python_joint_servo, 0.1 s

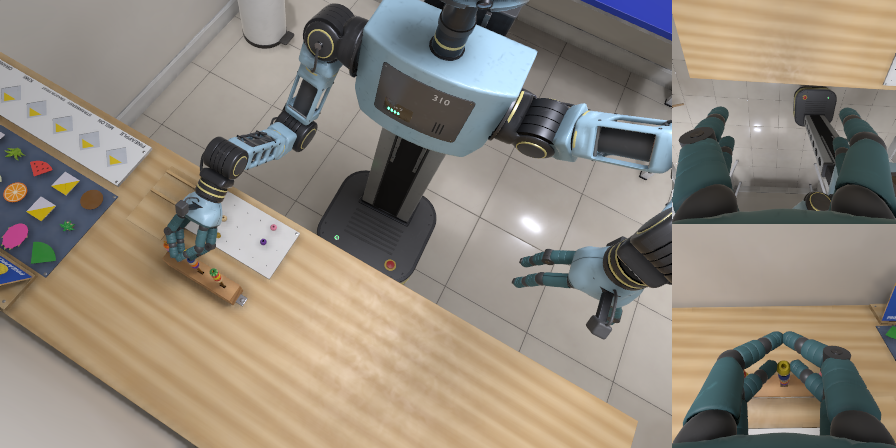R joints 15 8 6 118 7 -77 90, 594 -300 206, 84 -5 -54, -5 -100 0, 0, tips 19 -7 130, 19 6 130, -19 14 131, -19 -15 131. L joints 164 52 -137 89 128 -110 116, 405 342 455, 0 0 -100, 0 -100 0, 112, tips 19 66 131, 19 -66 131, -19 -66 131, -19 66 131. Torso joints 708. Base. Camera 716 68 1078, -36 -12 -93, -47 88 6
right.servo_j([0.267, 0.132, 0.110, 2.065, 0.130, -1.336, 1.578])
right.gripper.move(0.000)
right.move_thumb(0.019, -0.007, 0.130)
right.move_index(0.019, 0.006, 0.130)
right.move_middle(-0.019, 0.014, 0.131)
right.move_ring(-0.019, -0.015, 0.131)
left.servo_j([2.868, 0.916, -2.385, 1.553, 2.236, -1.914, 2.017])
left.gripper.move(0.112)
left.move_thumb(0.019, 0.066, 0.131)
left.move_index(0.019, -0.066, 0.131)
left.move_middle(-0.019, -0.066, 0.131)
left.move_ring(-0.019, 0.066, 0.131)
torso.move(0.708)
base.move(0.000, 0.000, 0.000)

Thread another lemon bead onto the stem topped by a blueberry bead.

right.servo_j([0.256, 0.129, 0.110, 2.051, 0.127, -1.312, 1.575])
right.move_thumb(0.019, -0.005, 0.130)
right.move_index(0.019, 0.003, 0.129)
right.move_middle(-0.019, 0.008, 0.130)
right.move_ring(-0.019, -0.009, 0.129)
left.servo_j([2.869, 0.916, -2.385, 1.554, 2.237, -1.915, 2.017])
